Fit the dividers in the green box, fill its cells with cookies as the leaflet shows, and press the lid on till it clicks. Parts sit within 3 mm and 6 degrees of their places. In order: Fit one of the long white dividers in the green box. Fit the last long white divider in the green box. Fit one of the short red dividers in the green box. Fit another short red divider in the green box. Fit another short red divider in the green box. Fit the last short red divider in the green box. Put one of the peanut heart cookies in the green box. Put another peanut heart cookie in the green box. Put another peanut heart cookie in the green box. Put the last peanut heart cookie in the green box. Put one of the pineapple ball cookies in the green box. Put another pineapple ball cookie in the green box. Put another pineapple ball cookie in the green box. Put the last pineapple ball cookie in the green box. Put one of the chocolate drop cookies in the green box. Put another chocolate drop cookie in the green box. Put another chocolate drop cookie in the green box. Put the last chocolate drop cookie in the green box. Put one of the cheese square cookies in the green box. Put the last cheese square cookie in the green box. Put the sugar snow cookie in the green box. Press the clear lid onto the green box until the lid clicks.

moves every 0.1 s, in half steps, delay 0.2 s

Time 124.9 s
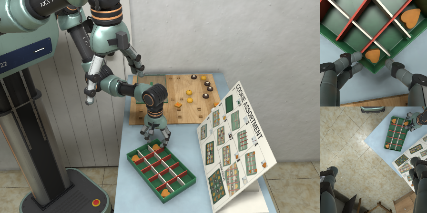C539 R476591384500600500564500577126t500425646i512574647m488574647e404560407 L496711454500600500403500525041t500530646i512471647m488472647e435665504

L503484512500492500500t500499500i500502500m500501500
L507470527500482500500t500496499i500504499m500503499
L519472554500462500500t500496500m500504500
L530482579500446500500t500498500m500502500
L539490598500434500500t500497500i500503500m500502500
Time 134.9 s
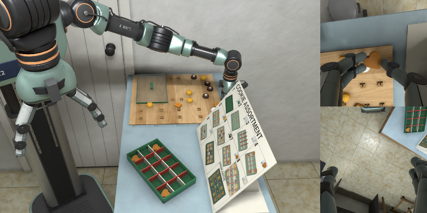C539 R456591344500600500583500556126t500425646i512574647m488574647e393560386 L575706507500600500487500401024t500521646i512479647m488479647e498627516

B486491500
B475483500
B469479500
B473483500
B485490500
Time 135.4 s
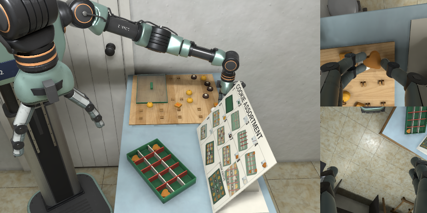C539 R449591347499600500583500556126t500425646i512574647m488574647e384559389 L567706511499600500487500401024t500521646i512479647m488479647e489627521

hold
hold
L515512491
hold
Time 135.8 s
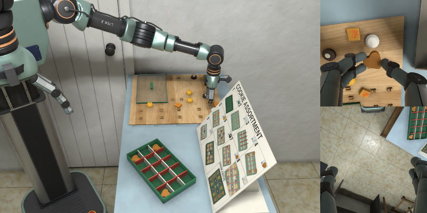C539 R441591350500600500583500556126t500425646i512574647m488574647e380560391 L561705513500600500487500401024t500521646i512479647m488479647e485627521

hold
hold
hold
hold
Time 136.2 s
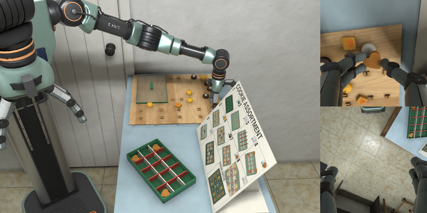C539 R444591349499600500583500556126t500425646i512574647m488574647e380559391 L562706513499600500487500401024t500521646i512479647m488479647e485627522

hold
hold
R494498501 L480496490
L455492478
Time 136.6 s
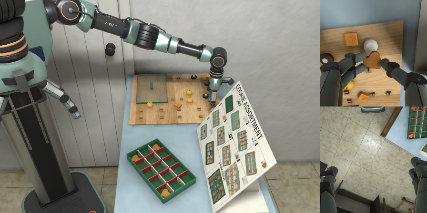C539 R443592349500600500583500556126t500425646i512574647m488574647e380560391 L562706513499600500487500401024t500521646i512479647m488479647e485627521

L433492468
L423494457
L418498442
L419498427
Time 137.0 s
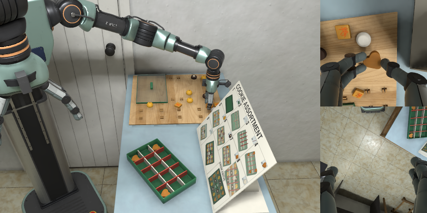C539 R443591349500600500583500556126t500425646i512574647m488574647e380560391 L551705506500600501487501401024t500521646i512479647m488479647e480623536

R496502501 L427498414
L440496405
L455496401
L465496397
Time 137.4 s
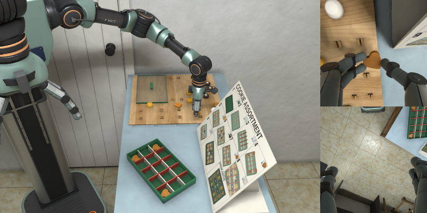C539 R443591349500600500583500556126t500425646i512574647m488574647e380560391 L538706492500600501487501401024t500521646i512479647m488479647e478623539

L472496393
L480496392
L484498389
L486498389
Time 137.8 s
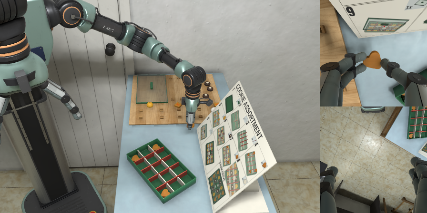C539 R443591349500600500583500556126t500425646i512574647m488574647e380560391 L531705468499600500487500401024t500521646i512479647m488479647e475640524

L486498389
L486496391
L484496393
L486496391
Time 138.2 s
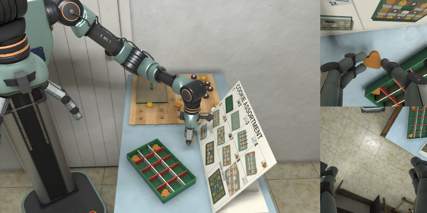C539 R443591349500600500583500556126t500425646i512574647m488574647e380560391 L529706447499600500487500401024t500521646i512479647m488479647e471650500

L486500393
L486502393
L488506411
L490510435
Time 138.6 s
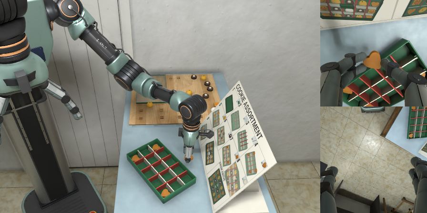C539 R443591349500600500583500556126t500425646i512574647m488574647e380560391 L526706425499600500487500401024t500521646i512479647m488479647e468649477

L493510465
L496504489
hold
hold
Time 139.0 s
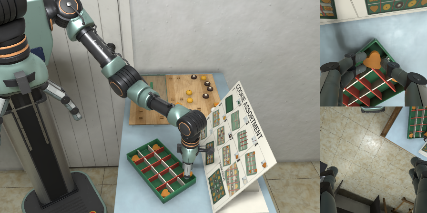C539 R443591349500600500583500556126t500425646i512574647m488574647e380560391 L525708413499600500487500401024t500521646i512479647m488479647e467645468

hold
hold
hold
L498498502
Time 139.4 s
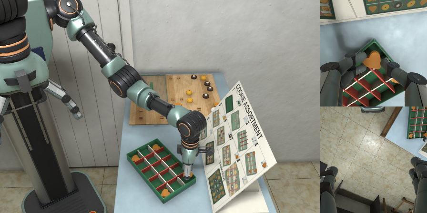C539 R443591349500600500583500556126t500425646i512574647m488574647e380560391 L525708413500600500487500401024t500521646i512479647m488479647e467646468

hold
hold
hold
hold
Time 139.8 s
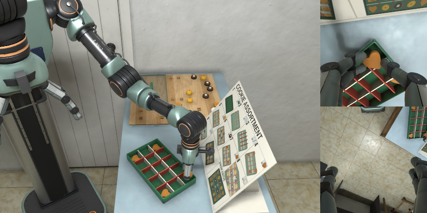C539 R443591349500600500583500556126t500425646i512574647m488574647e380560391 L525708413500600500487500401024t500521646i512479647m488479647e467645468

L496502501
L494508501
L494510501
L494506503t500497499m500502500
L496502503t500499500i500501500m500501500
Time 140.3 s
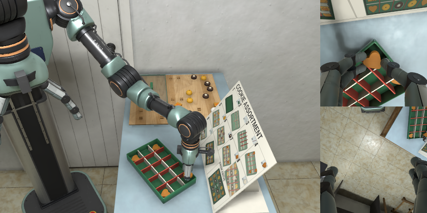C539 R443591349500600500583500556126t500425646i512574647m488574647e380560391 L525710413499600500487500401024t500521646i512479647m488479647e467646468

Lt500501500i500499500m500499500
Lt500502500i500498500m500498500
Lt500503500i500496500m500496500
Lt500504500i500495500m500495500
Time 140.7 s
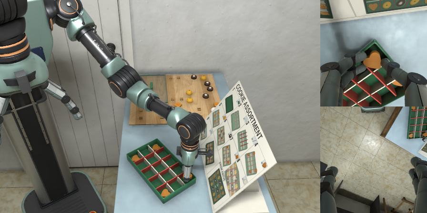C539 R443591349500600500583500556126t500425646i512574647m488574647e380560391 L525711413500600500487500401026t500522646i512479647m488479647e467646468

Lt500507500i500491500m500494500
Li500491500
Lt500506500
Li500499500
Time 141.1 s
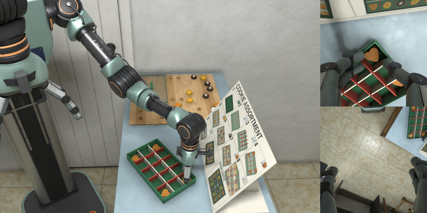C539 R443591349500600500583500556126t500425646i512574647m488574647e380560391 L525711413500600500487500401036t500526646i512473647m488473647e467646468

Li500502500
Lt500500499i500503500
L496496501t500499500
Lt500499500i500504500
hold
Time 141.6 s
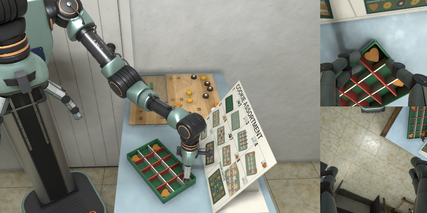C539 R443591349500600500583500556126t500425646i512574647m488574647e380560391 L525711413500600500487500401042t500530645i512470647m488471647e467646468

L496494503t500499500i500501500m500501500
L500482512
L505470526
L512470555
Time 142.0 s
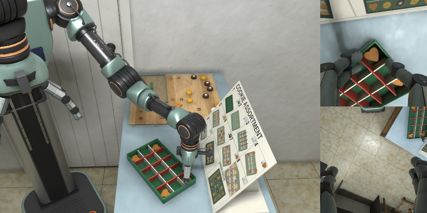C539 R443591349500600500583500556126t500425646i512574647m488574647e380560391 L525710414500600500487500401040t500529646i512472647m488472647e467646469

L521480582500498498500
L526490599
L527494601500498500500
L522496583
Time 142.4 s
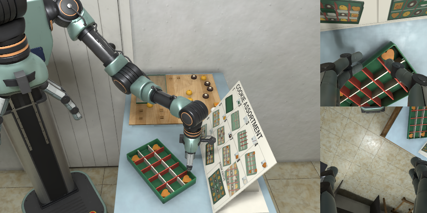C539 R443591349500600500583500556126t500425646i512574647m488574647e380560391 L530706428501600500488500401040t500529646i512472647m488472647e470649483

L513496559
L505498529
L500498510
hold
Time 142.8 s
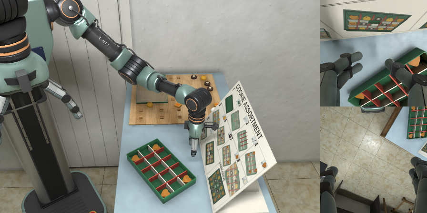C539 R443591349500600500583500556126t500425646i512574647m488574647e380560391 L533705441500600500488500401040t500529646i512472647m488472647e473648494

L496496501500498500500
hold
hold
B499500501
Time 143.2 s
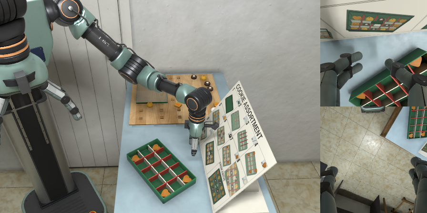C539 R443591349500600500583500556126t500425646i512574647m488574647e380560391 L533706441500600500489500401040t500529646i512472647m488472647e473648494

B498498511
B495496528
B492493545
B490492556
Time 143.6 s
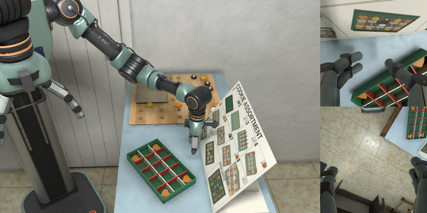C539 R446591352500600500581500559126t500425646i512574647m488574647e382560392 L534706447500600500492500400040t500529646i512472647m488472647e471648498

L497496506 B491491557
B492493548
B495495532
hold
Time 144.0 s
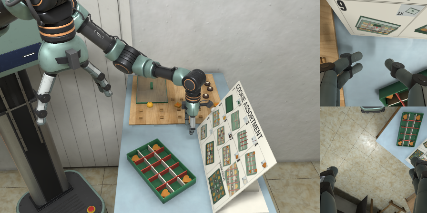C539 R460591370500600500571500570126t500425646i512574647m488574647e390560398 L531705477500600500508500400040t500529646i512472647m488472647e462648517

hold
hold
hold
hold
